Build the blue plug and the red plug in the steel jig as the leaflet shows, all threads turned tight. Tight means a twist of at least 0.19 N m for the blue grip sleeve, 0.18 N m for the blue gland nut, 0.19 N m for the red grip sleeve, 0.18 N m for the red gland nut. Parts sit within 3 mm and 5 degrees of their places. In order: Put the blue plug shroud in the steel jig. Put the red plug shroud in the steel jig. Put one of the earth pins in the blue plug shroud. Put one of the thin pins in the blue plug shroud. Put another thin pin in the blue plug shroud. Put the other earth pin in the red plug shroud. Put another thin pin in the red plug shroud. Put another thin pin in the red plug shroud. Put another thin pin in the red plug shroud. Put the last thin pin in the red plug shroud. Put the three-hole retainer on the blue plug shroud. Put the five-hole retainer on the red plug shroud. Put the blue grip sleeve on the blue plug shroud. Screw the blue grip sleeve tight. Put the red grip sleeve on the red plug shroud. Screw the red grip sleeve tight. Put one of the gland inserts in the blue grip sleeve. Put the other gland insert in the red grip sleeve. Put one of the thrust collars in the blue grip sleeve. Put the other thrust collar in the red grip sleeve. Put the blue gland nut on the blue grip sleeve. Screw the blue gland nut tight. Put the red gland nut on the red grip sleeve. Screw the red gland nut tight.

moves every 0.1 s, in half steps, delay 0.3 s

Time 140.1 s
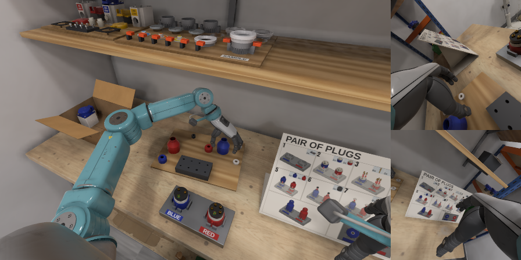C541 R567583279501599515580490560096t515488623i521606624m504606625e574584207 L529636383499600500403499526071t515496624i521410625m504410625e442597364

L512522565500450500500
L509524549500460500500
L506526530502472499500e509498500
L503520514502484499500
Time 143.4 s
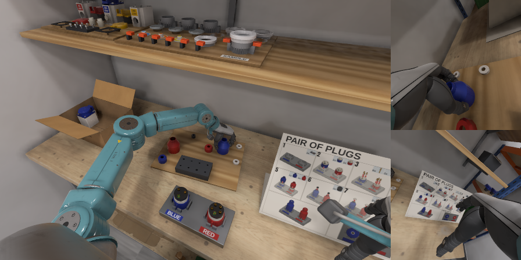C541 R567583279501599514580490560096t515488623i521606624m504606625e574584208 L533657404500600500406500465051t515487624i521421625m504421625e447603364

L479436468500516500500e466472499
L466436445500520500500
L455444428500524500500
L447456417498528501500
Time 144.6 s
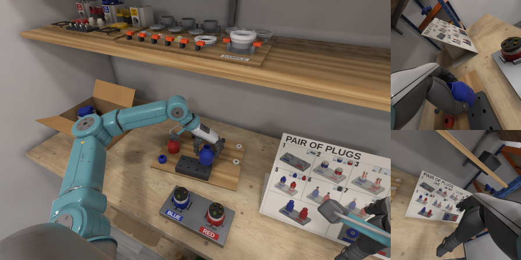C541 R567583279501599514580490560096t515488623i521606624m504606625e574584208 L508634366500600501401500514051t515487624i521422625m504422625e416601361

L443486408498530501500
L446492415498526501500
L454498427498520501500
L466506445498514501500
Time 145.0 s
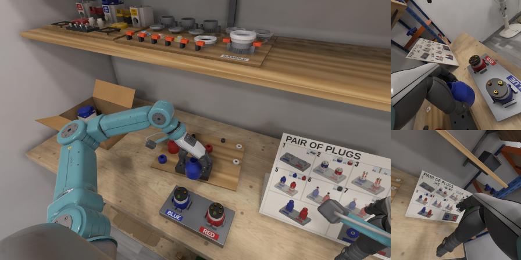C541 R567583279501599514580490560096t515488623i521606624m504606625e574584208 L496631347500600501407500536051t515487624i521422625m504422625e406604357

L479514468498508501500
L491514487498504501500
L497508495
hold
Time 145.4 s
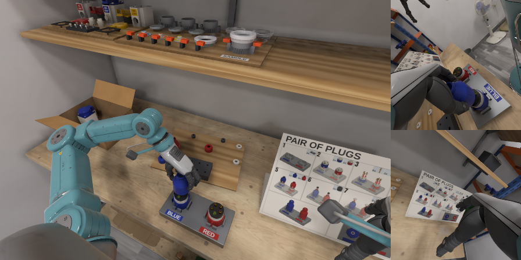C541 R567583279501599514580490560096t515488623i521606624m504606625e574584208 L488632336500600501411500545051t515487624i521422625m504422625e400606354

hold
hold
hold
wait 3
L501502502
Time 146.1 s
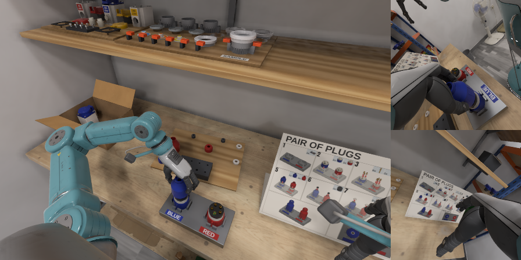C541 R567583279501599514580490560096t515488623i521606624m504606625e574584208 L488633335500600500411500546051t515487624i521422625m504422625e400607354

L501506502
L501508502
L500506500
L500506500
L500506500
L500508500
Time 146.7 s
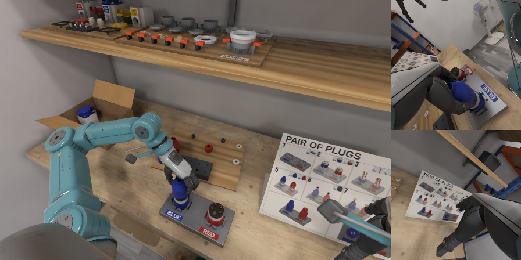C541 R567583279501599514580490560096t515488623i521606624m504606625e574584208 L488634335500600500411500546051t515487624i521422625m504422625e400607354

L500512500
L499512498
L499512498
L500512500
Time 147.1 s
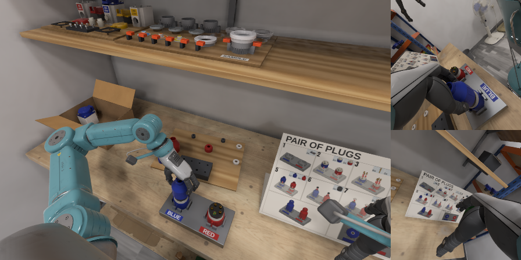C541 R567583279501599514580490560096t515488623i521606624m504606625e574584208 L488636335500600500411500546051t515487624i521422625m504422625e399607354

L500512500
L500510500
L500510500
L500512500
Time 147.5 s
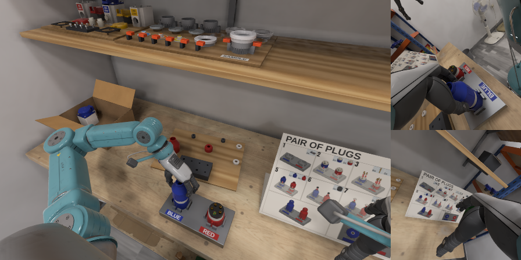C541 R567583279501599514580490560096t515488623i521606624m504606625e574584208 L488639335500600500411500546051t515487624i521422625m504422625e399608353

L500512500
hold
hold
hold
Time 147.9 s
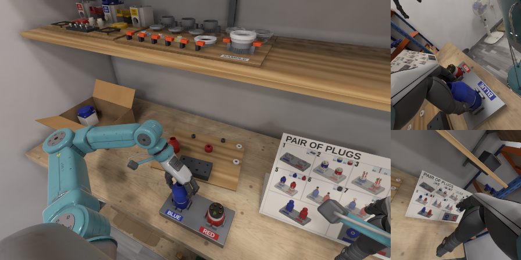C541 R567583279501599514580490560096t515488623i521606624m504606625e574584208 L488641335500600500411500546051t515488624i521422625m504422625e398608353

L501504502500540500500t501480497i499513498m501507498
L498504501500578500500t501482497i499512498m501506498
L498504501501596502500t500483498i500511499
L498504501500598500500t500484498i500510499m501505499
L498504501500598500500t499485498
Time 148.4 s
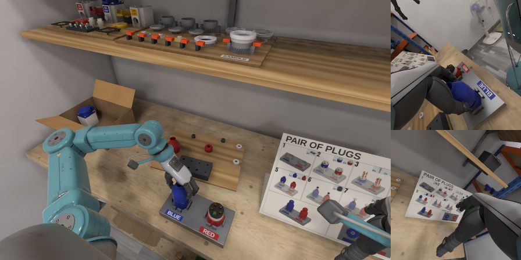C541 R566583279501599515580490560096t515488623i521606624m504606625e574584208 L488641335500600500421500561051t515488624i520422625m504422625e402607356

L499504503500598500500t499486498e586478529
L501502502501598502500t500486499i500510499
L499502503503598501500i500509499m500505499
L499504503500598500500
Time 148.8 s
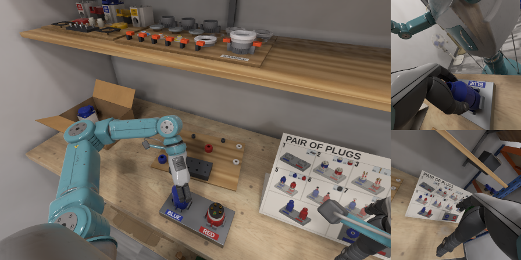C541 R567583279501599514580490560096t515488623i521606624m504606625e574584208 L487641335501600500479500598051t515488624i521421626m505422625e418603362

L501504502500598500500t500490499i499507499m500504499e580490507
L501504502500596500500t500497500i500502500m500501500
L501504502503590501500t500501500i500499500m500499500e562480498
L501502502501558502500t500501500i500499500m500499500
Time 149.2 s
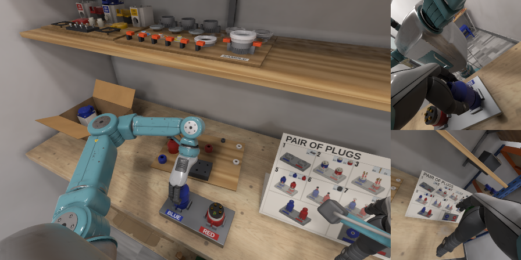C541 R567583279501599514580490560096t515488623i521606624m504606625e574584208 L487642335500600500547500589051t515488624i521421626m504422625e435600364

L501500502500516500500t500502500i500498500m500498500e510484497
L500502500500466500500t500502500i500498500m500497500
L499500498502428499500t500504500i500494500m500494500
L499500498500408500500t500503500i500495500
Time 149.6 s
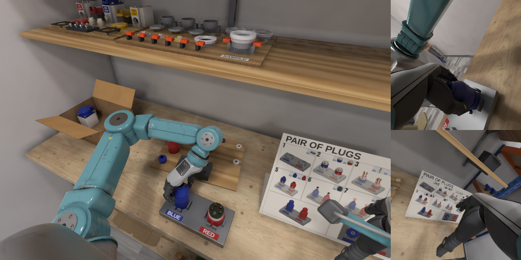C541 R567583279501599514580490560096t515488623i521606624m504606625e574584208 L487642336500600500584500555055t515490624i521419626m504420625e443597364

L500500500500404500500t500501500i500497500
L500500500500402500500
L499500498500402500500
L501500497499404498500
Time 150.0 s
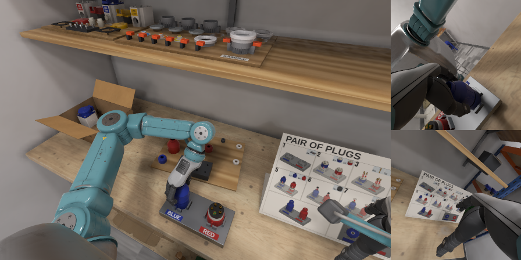C541 R567583279501599514580490560096t515488623i521606624m504606625e574584208 L487642335500600500545500589063t515493625i521414626m504415625e431600364

L502500499499404498500
L500500500500404500500
L500500500500404500500t500497500i500502500m500503500
L502500499498404501500t500495500i500504500m500505500
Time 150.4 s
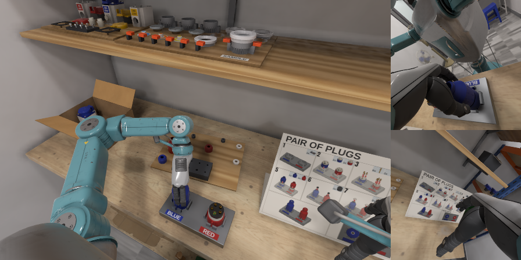C541 R567583279501599514580490560096t515488623i521606624m504606625e574584208 L487642335500600501476499597064t515493624i521414626m504414625e413604360

L502498499497410499500t500495500i500504500m500505500
L502500499499442498500t500496500i500504500m500505500
L500500500500484500500t500501500i500505500m500505500
L500500500498536501500i500505500m500505500
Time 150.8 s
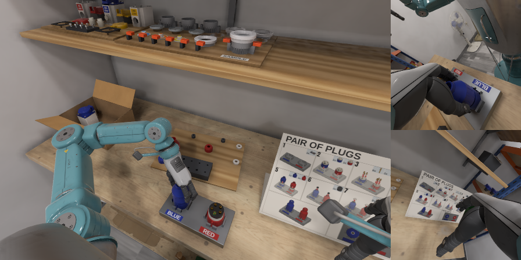C541 R567583279501599514580490560096t515488623i521606624m504606625e574584208 L488642335500600501420499559057t515490624i521417626m504418625e399607354

L499500498498576501500i500501500m499500500
L497502499500594500500t500494500i500501500m500499500
L498502501500596500500t500489499i500504499m500500499
L498500501500598500500t500486499i500507499m501504499
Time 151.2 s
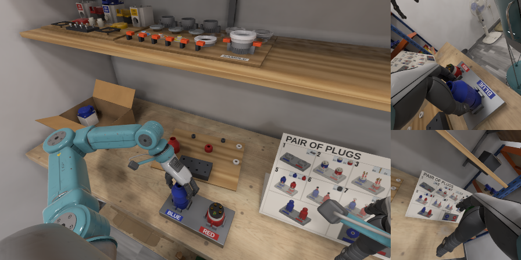C541 R567583279501599514580490560096t515488623i521606624m504606625e574584208 L488642335500600500420500560054t515491625i521421626m504423625e402607355

L500500500500598500500t500489499i500508499
L500500500500598500500t500488499i500509499m500507499e583466523
L499500503502598499500
L499498503502596499500m500506499
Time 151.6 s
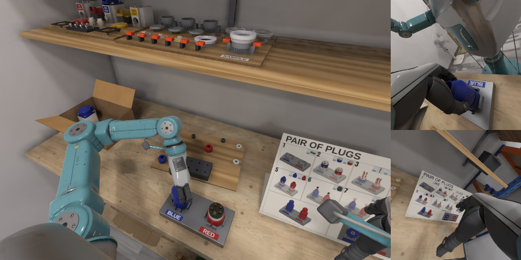C541 R567583279501599514580490560096t515488623i521606624m504606625e574584208 L487642335500600500478500598052t516487624i521420625m504421625e418604362

L500500500500596500500t499491499i500506499m500504499
L501500502500596500500t500497500i500502500m500501500e572484502
L501500502500590500500t500501500i500499500m500499500
L500500500502556499500t500501500i500498500m500498500
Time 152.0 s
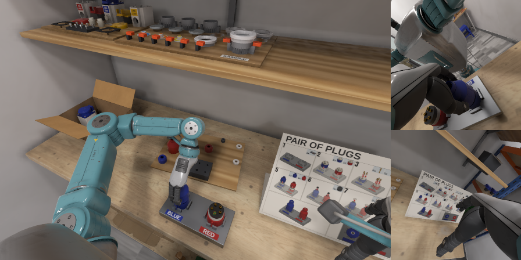C541 R567583279501599514580490560096t515488623i521606624m504606625e574584208 L487642335500600500546500589051t516488624i521421625m504421625e435599364

L500500500502514499500t500501500i500498500m500498500
L498500501500464500500t500502500i500498500m500498500
L500500500500426500500t500504500i500496500m500495500
L499502498500408500500t500503500i500496500
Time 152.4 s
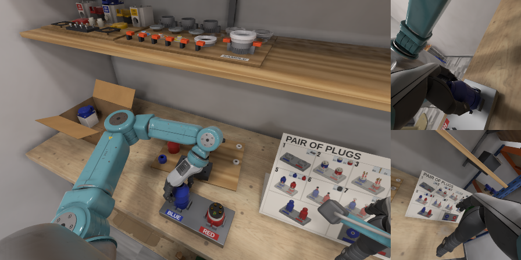C541 R567583279501599514580490560096t515488623i521606624m504606625e574584208 L487642335501600500584500555055t516489625i521419625m504419625e443598364

L499500498500404500500
L499500498500402500500e420508491
L502500499500402500500
L502500499499404498500t499500500m501500500
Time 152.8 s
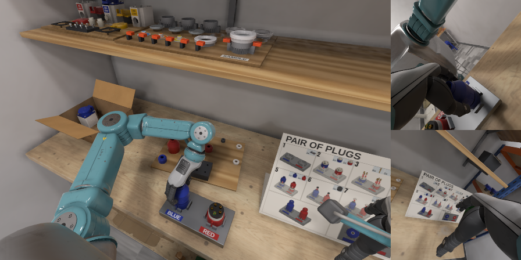C541 R567583279501599514580490560096t515488623i521606624m504606625e574584208 L487642335500600501546499589063t516492625i521415625m503415625e431600364

L500500500499404498500
L500500500500404500500
L502500499498404501500t500497500i500503500m500503500
L502500499497402499500t500496500i500505500m500505500
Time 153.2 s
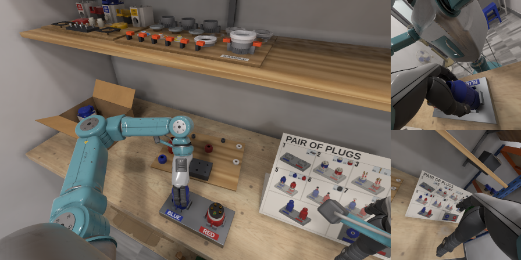C541 R567583279501599514580490560096t515488623i521606624m504606625e574584207 L487642335500600501477499597063t515493625i521414625m504414625e413603360

L502498499499408498500t500496500i500505500m500505500
L500498500500442500500t500496500i500505500m500505500
Lt500501500i500505500m500505500
Li499500500m500505500
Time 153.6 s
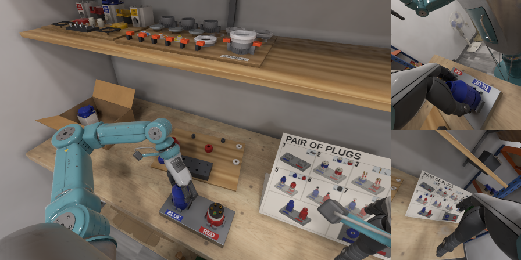C541 R567583279501599514580490560096t515488623i521606624m504606625e574584208 L488642335500600500419500559057t515490625i521418625m504418625e399607354

Lt501496500i500502500m499500500
Lt501489500i500504500
Lt501486499i500507499m500501499
L500502500500506500500t500488499m501504499
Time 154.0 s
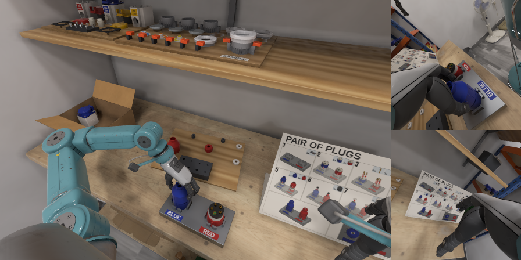C541 R567583279501599514580490560096t515488623i521606624m504606625e574584207 L488642335500600500410500544055t515491625i521420625m504422625e398608353

L499502498500538500500t500488498i499509499m501505499
L499500498500574500500
L500502500500594500500
L498500501500598500500t500488499i500509499
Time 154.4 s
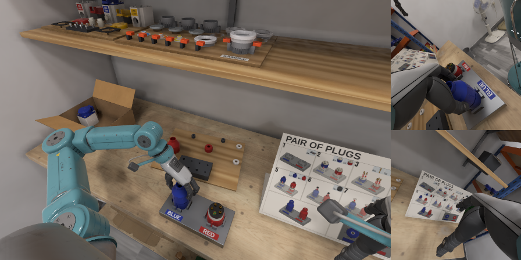C541 R567583279501599514580490560096t515488623i521606624m504606625e574584208 L488642335500600501413499548052t515487625i521421625m504421625e399607354

L498500501500598500500
L498500501500598500500
L499502503500598500500e585470522
L499502503500596500500
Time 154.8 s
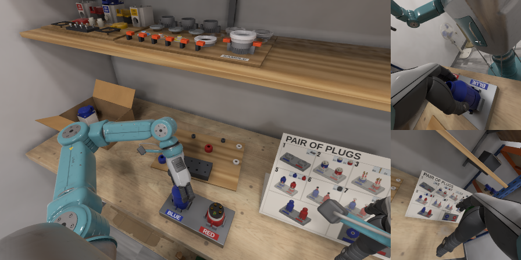C541 R567583279501599514580490560096t515488623i521606624m504606625e574584208 L487642335500600500461500592051t515487624i521421625m504421625e414604360

L498500501502596499500
L500502500502598499500t500491499i500507499m500504499e580486507
L501502502503598501500t500497500i500502500m500501500
L501500502501590502500t500501500i500499500m500499500
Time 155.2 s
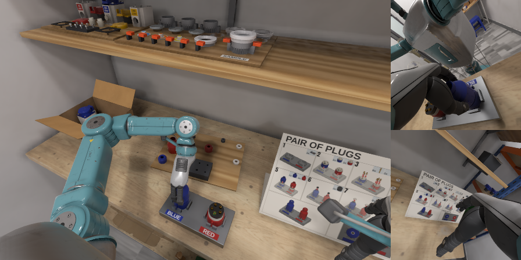C541 R567583279501599515580490560096t515488623i521606624m504606625e574584207 L487642335500600500530500595051t515488624i521421625m504421625e431600364

L499500503500556500500t500501500i500498500m500498500
L498500501500514500500t500502500i500498500m500498500
L500502500500464500500t500502500i500498500m500498500e476498501
L502502499500424500500t500504500i500495500m500495500
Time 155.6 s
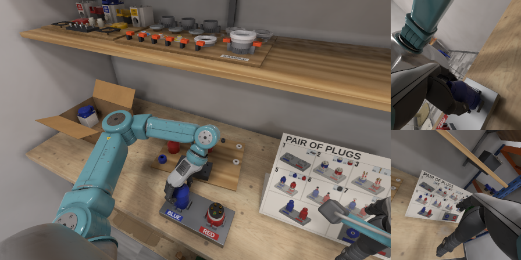C541 R567583279501599514580490560096t515488623i521606624m504606625e574584208 L487642335500600500582500557054t515489624i521420625m504420625e443598364

L500500500500406500500t500503500
L499498498500404500500t500501500
L499500498500404500500
L501500497500402500500e415510487
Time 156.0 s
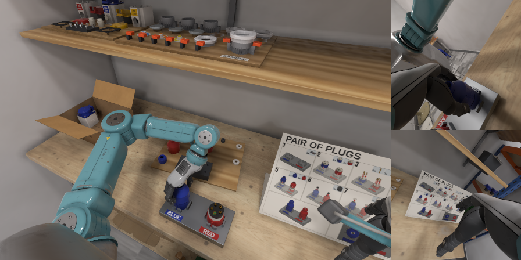C541 R567583279501599514580490560096t515488623i521606624m504606625e574584208 L487643336500600500560500580061t515492624i522416625m504416625e435599364

L502500499500402500500
L500500500499404498500
L500500500499404498500
L502498499500404500500t500497500i500503500m500503500
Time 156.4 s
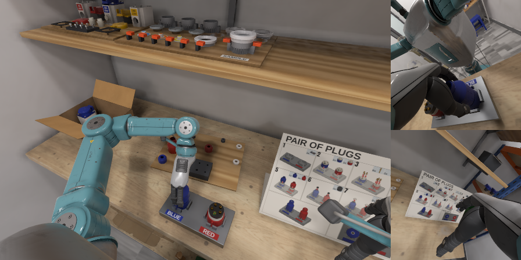C541 R567583279501599514580490560096t515488623i521606624m504606625e574584208 L487643335500600501494499600063t515493624i522414625m504414625e418602362

L502500499500404500500t500494500i500505500m500505500
L502500499500410500500i500505500
L500500500497442499500t500495500i500505500m500505500
L499500498497484499500t501501500i500505500m500505500
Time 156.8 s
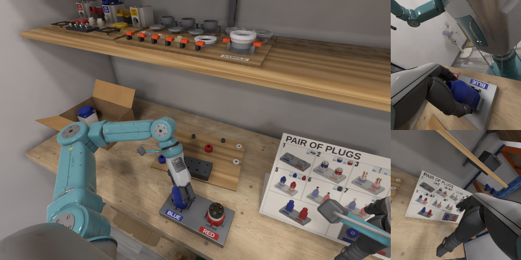C541 R567583279501599514580490560096t515488623i521606624m504606625e574584208 L488643335500600501431499572060t515491624i522416625m504416625e402607355

L500500500500536500500i499500500m500505500
L500500500501576502500t501498500i499501500m500499500
L498502501500594500500t500492500i500503500m500499500
L497502499500596500500t499487499i500507499m501501499
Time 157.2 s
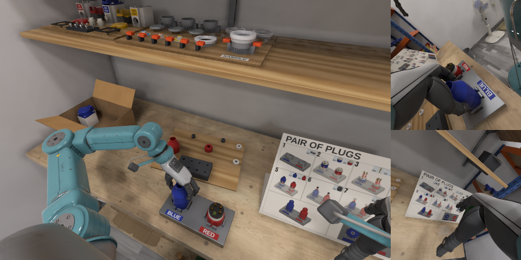C541 R567583279501599514580490560096t515488623i521606624m504606625e574584208 L488643335500600500413500548054t515490624i522420625m504421625e399608354

L497500499500598500500t499488499i500509499m501504499e579474532
L498500501500598500500t500488499m501506499
L498500501500598500500i500509499
L500500500500598500500e585478518
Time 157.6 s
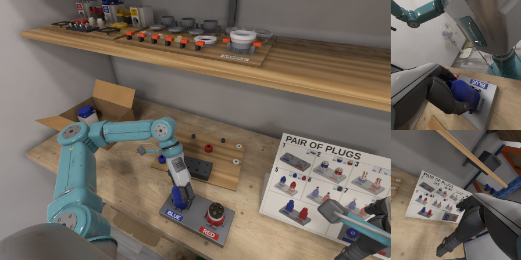C541 R567583279501599514580490560096t515488623i521606624m504606625e574584208 L487643335500600500461500592052t515487624i521420625m504420625e413604360

L501500502500596500500
L499500503502596499500t500491499i500506499m500503499
L499500503502596499500t500497500i500502500m500501500
L501502502501590502500t500501500i500499500m500499500e564486499
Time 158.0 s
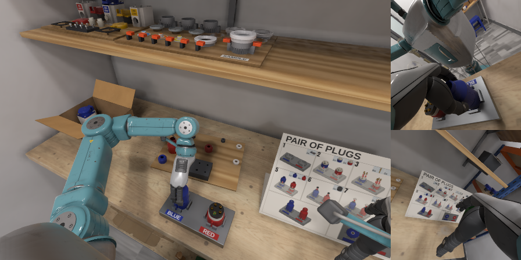C541 R567583279501599514580490560096t515488623i521606624m504606625e574584208 L487643335500600500531500595052t514488624i522421625m504421625e431599364

L501502502501556502500t500501500i500499500m500499500
L500500500500514500500t500502500i500498500m500498500
L498500501501464497500t500502500i500498500m500498500
L500500500500426500500t500504500i500496500m500496500
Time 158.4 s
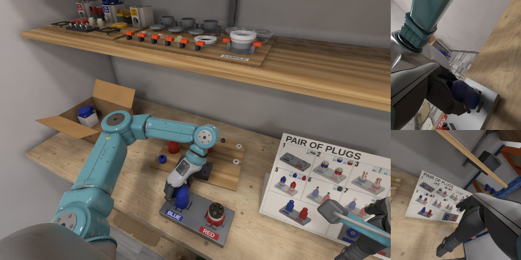C541 R567583279501599514580490560096t515488623i521606624m504606625e574584208 L487643336500600500582500557054t514489624i522419625m504420625e443597364

L499500498500408500500t500503500
L499500498500404500500m500497500
L499500498500402500500t501500500e420510491
L502500499500402500500
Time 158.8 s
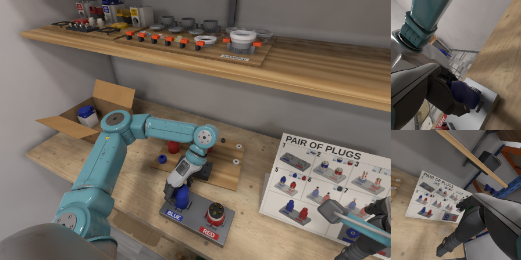C541 R567583279501599514580490560096t515488623i521606624m504606625e574584208 L487643336500600500560500580060t514492624i522416625m504416625e435599364

L502500499499404498500i499499500
L502500499499404498500
L500500500500404500500
L500500500498404501500t500498500i500503500m500503500
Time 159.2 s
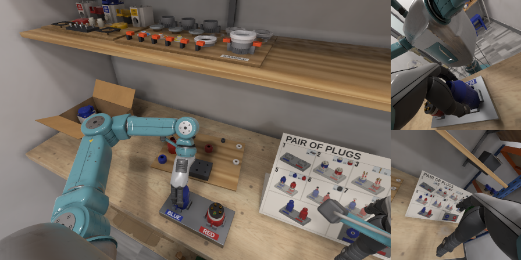C541 R567583279501599515580490560096t515488623i521606624m504606625e574584208 L487643335500600501494499600063t515493624i522415625m504414625e418602362

L502500499498402501500t500495500i500505500m500505500
L502500499499408498500i500505500
L502498499499442498500t500496500i500505500m500505500
Lt500501500i500505500m500505500
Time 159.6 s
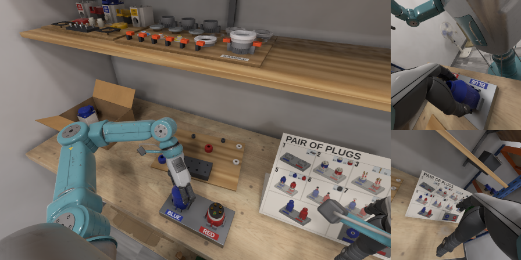C541 R567583279501599514580490560096t515488623i521606624m504606625e574584208 L488643335500600501431499572061t515492624i521416625m504416625e402607355

L500500500i501500500m500505500
Li500499500m500501500
Lt501494500i500502500
Lt501490500i499506500m500502500
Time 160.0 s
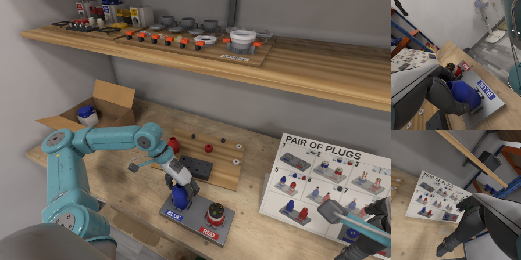C541 R567583279501599514580490560096t515488623i521606624m504606625e574584208 L488643335500600500410500544054t515490624i521420625m504422625e398608353

L500500500500506500500t501487499i500509499m500504499
L500502500500538500500
L497502499501574502500t500488499i500509499m500506499
L498502501501594502500
L498502501500598500500
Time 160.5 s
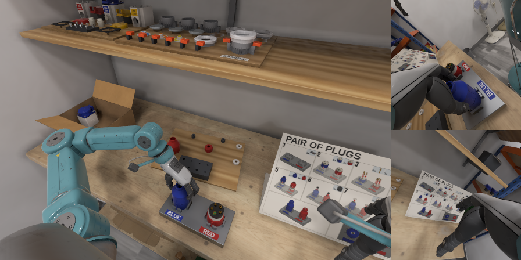C541 R567583279501599514580490560096t515488623i521606624m504606625e574584208 L488643335500600500413500549051t515488625i521421625m504422625e399608354

L498502501500598500500m501505499
L498502501500598500500e581472529
L499502503500598500500
L499500503502596499500
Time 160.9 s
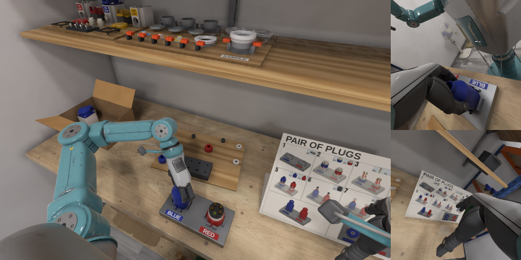C541 R567583279501599514580490560096t515488623i521606624m504606625e574584208 L487643335500600500461500592051t515488625i521421625m504422625e414604360

L499502503502596499500e580482512
L499502503502598499500t500491499i499507499m500504499
L499502503501598502500t500497500i500502500m500501500
L501502502501590502500t500501500i500499500m500499500
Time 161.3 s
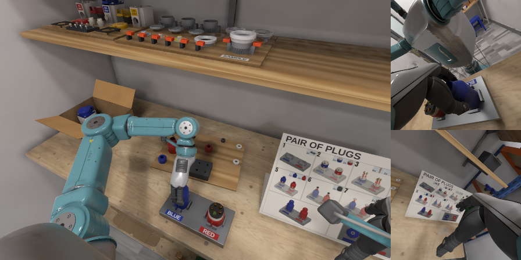C541 R567583279501599514580490560096t515488623i521606624m504606625e574584208 L487643335501600500530500595051t515488625i522421625m504422625e431600364

L501502502502556499500t500501500i500499500e537488497
L501500502502514499500t500502500i500498500m500498500
L498500501500464500500t500502500i500498500m500498500
L500502500500426500500t500504500i500495500m500493500
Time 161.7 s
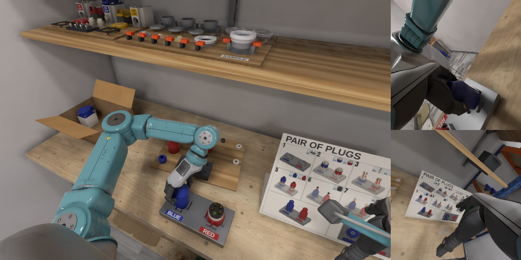C541 R567583279501599514580490560096t515488623i521606624m504606625e574584208 L487643335500600500582500557054t515489625i521420625m504421625e443598364

L500500500500406500500t500502500
L499498498500402500500
L499500498499402498500m500499500
L501500497499404498500
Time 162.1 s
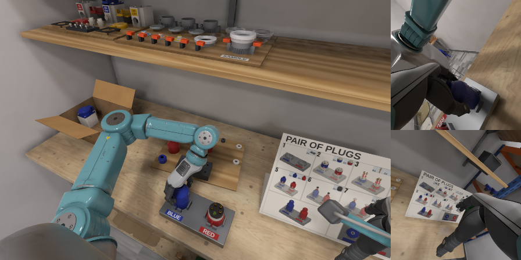C541 R567583279501599514580490560096t515488623i521606624m504606625e574584208 L487643336500600500561500580061t515492625i521416625m504416625e435599364

L502500499500404500500
L502500499500404500500
L500500500500404500500
L500500500500404500500t501498500i500503500m500503500
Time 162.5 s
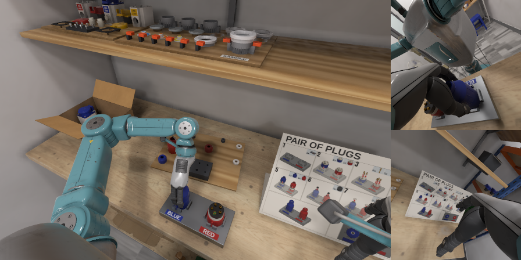C541 R567583279501599514580490560096t515488623i521606624m504606625e574584208 L487643335500600500494500600064t515493625i521414625m504414625e418603362

L502500499500402500500t501496500i500505500m500505500
L502500499499408498500i500505500m500505500
L502498499497442499500t500496500i500505500m500505500e466514477
L500498500497478499500t500496500i500505500m500505500
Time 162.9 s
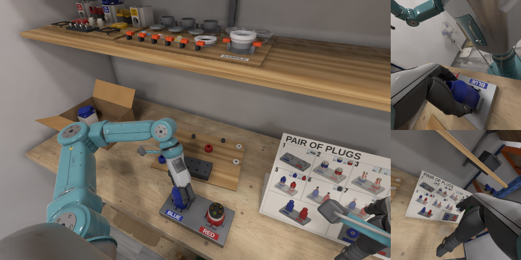C541 R567583279501599514580490560096t515488623i521606624m504606625e574584208 L488643335499600501431499572061t515492625i521416625m504415625e402607355

L500500500t500501500i500505500m500505500
Li500499500m500505500
Lt500497500i500501500m501500500
Lt500491500i500504500m501500500
